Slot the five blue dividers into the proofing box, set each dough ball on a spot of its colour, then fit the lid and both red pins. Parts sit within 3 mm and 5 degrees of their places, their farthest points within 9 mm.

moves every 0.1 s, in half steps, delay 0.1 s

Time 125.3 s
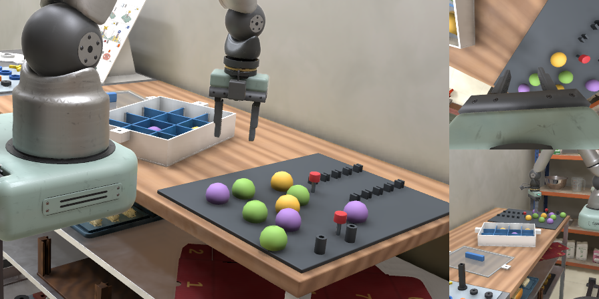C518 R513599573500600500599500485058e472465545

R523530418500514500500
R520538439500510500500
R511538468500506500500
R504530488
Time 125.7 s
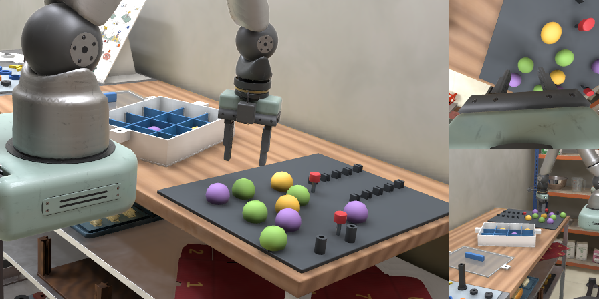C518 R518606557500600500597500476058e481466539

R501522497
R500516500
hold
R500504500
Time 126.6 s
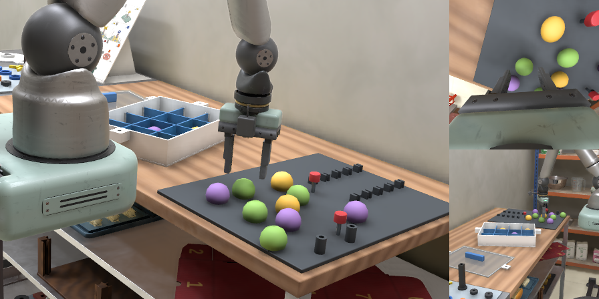C518 R518611557500600500597500476058e486469541

R501536502
R500544500
R500536500
R500522500
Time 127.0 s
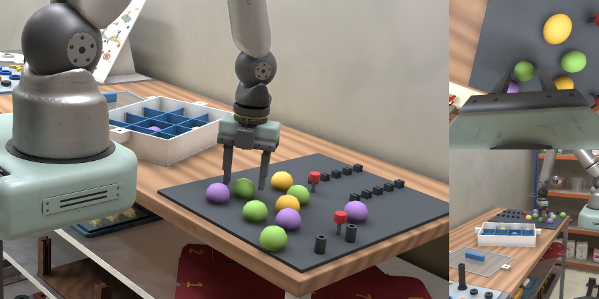C518 R519618557500600500597500476058e491474543

hold
R500502500
R500500500500500500497
hold
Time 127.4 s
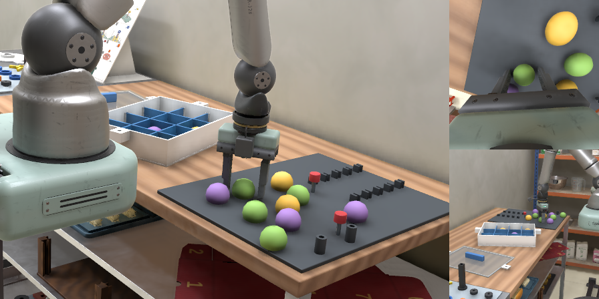C518 R519621557500600500597500476058e493476544

R500500500500500500497
hold
R499500498500500500497
hold
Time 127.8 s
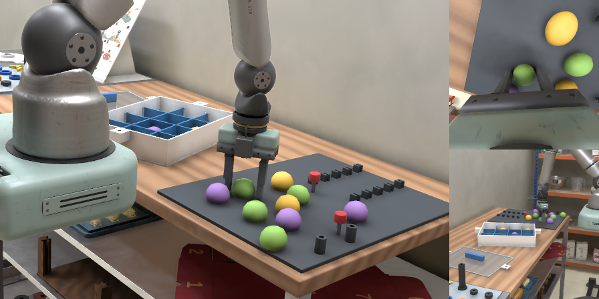C518 R519621557500600500597500476052e493476544

R500500500500500500497
hold
R500500500500500500497
hold
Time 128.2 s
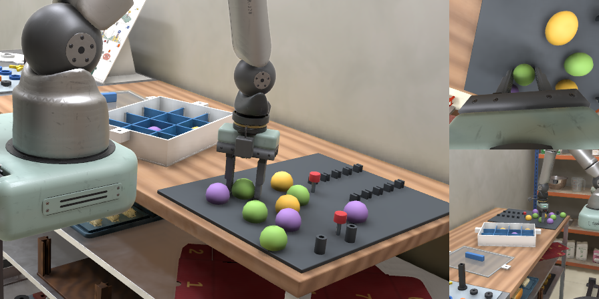C518 R519621557500600500597500476046e493476544

hold
hold
R500488500500500500497
R500472500500500500496
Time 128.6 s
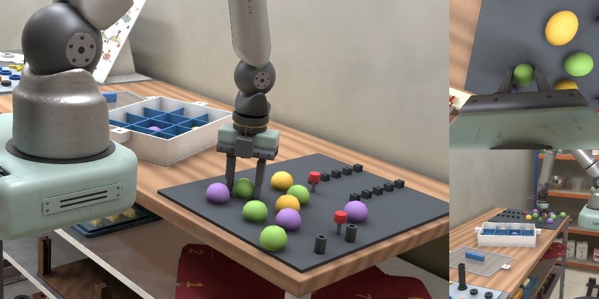C518 R519621557500600500597500476043e493476544

R499448503500500500508
R497430507498498501508e439456488
R488424526498494501500e429456494
R474430550500490500500
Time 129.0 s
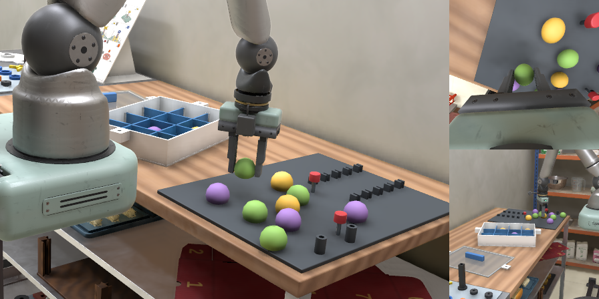C518 R518608558500600500597500477041e485469541

R464448573500484500508
R456464587500480500500
R452478596500480500500
R449488598500480500500
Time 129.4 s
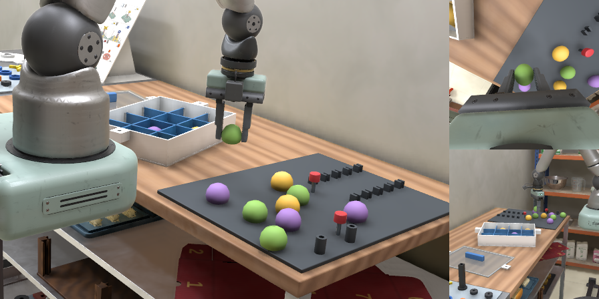C518 R510598574500600500599500489040e472463543

R449496598500478500500
R451500597500478500500
R451502597500480500508
R451504597502478499500e474524546
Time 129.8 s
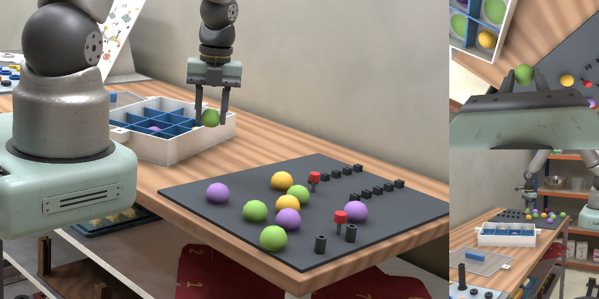C518 R498597596500600499600500505040e465466551

R449506598503478501500e475528548
R450510595501480502500
R458518586500482500500
R465526570500484500500
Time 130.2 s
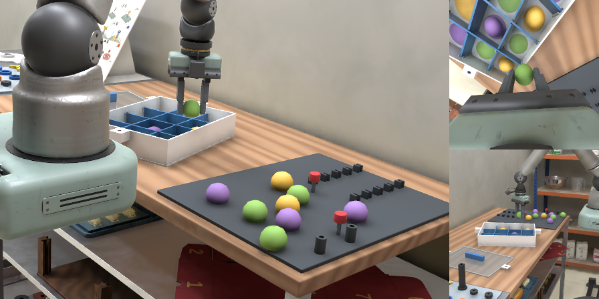C518 R488599617500600500598500521039e460472561

R479530543500490500500
R490530518
R496522505
R500514500
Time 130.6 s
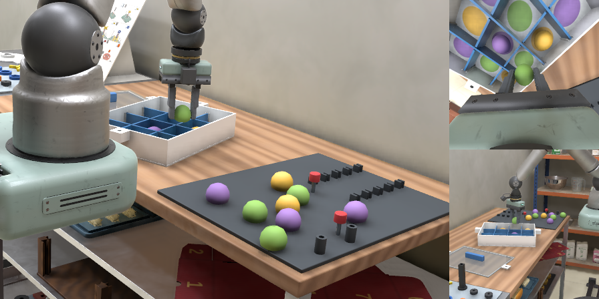C518 R483605625500600499596500527039e459479569

R502510499
hold
R500502500
hold
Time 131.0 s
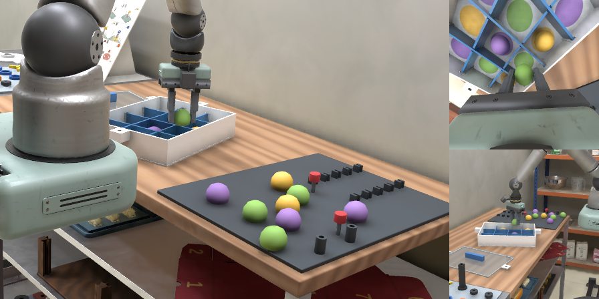C518 R483607625500600500596500527039e459480570

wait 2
R500508500
R501522502
R501540502
R500550500
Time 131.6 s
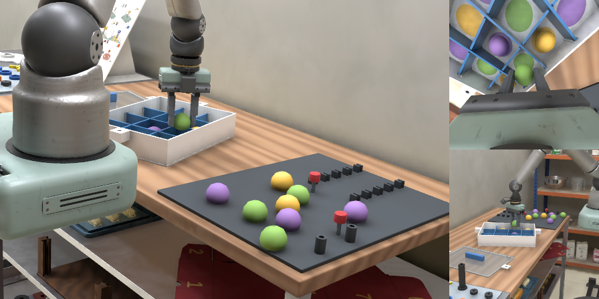C518 R484610625500600499596500527039e460482571

R498548501
R498540501
R500528500
R502516499503500501510
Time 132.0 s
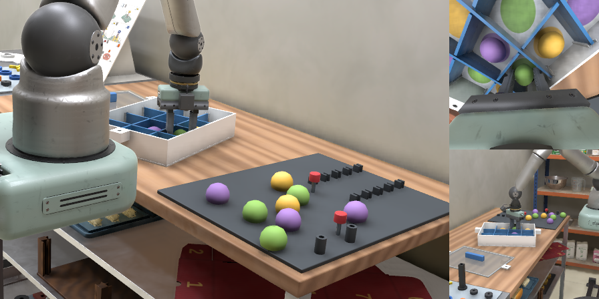C518 R483620625500600499596500527039e461488576

R500506500503500501509
R500502500500500500500
hold
hold
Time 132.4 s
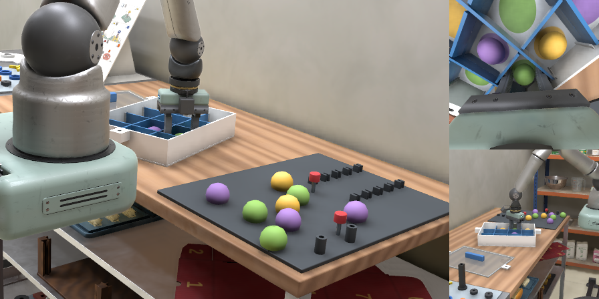C518 R483621625500600500596500527048e462489576

hold
R500490500
R500474500
R500452500
R502434499
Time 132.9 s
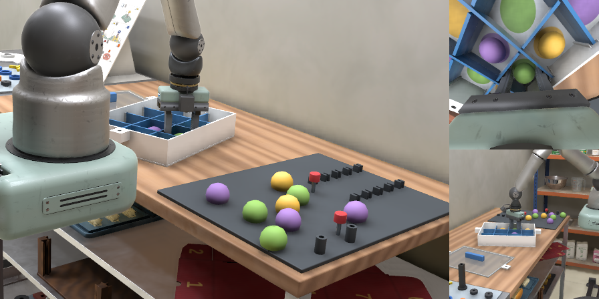C518 R483619625500600500596500527048e462488575

R506430494
R512438486
R533450466
R554462447500500500510e518468459
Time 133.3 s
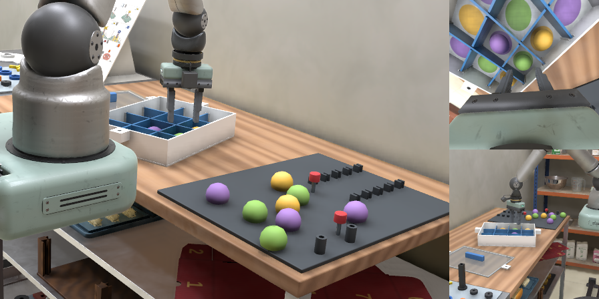C518 R485605624500600500596500527048e460479568

R568474434
R572484429
R575492427
R577496426
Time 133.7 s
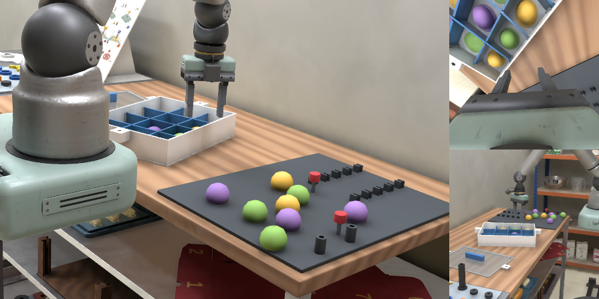C518 R498598610500600501596500527058e466472559

R575498427
R575500427
R574502425
R575504427
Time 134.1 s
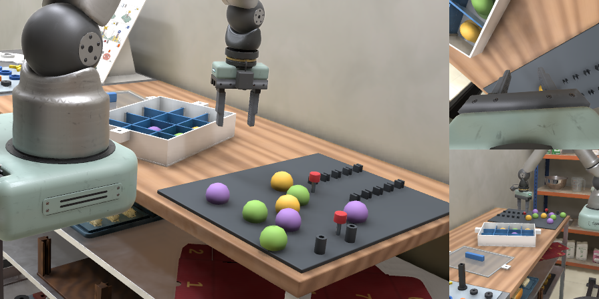C518 R515598594500600501596500527058e476470551

R575508427e539504476
R572514429
R562522440
R550528451
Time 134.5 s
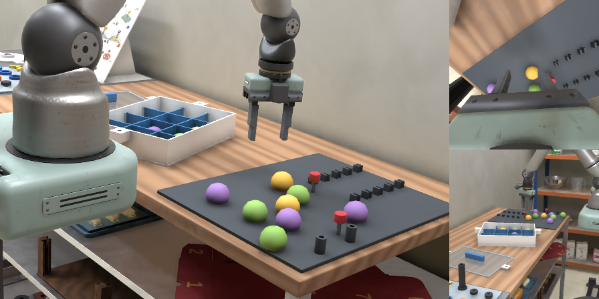C518 R531600578500600500596500527058e485471545

R529530471
R512526488
R503520498
R500516500
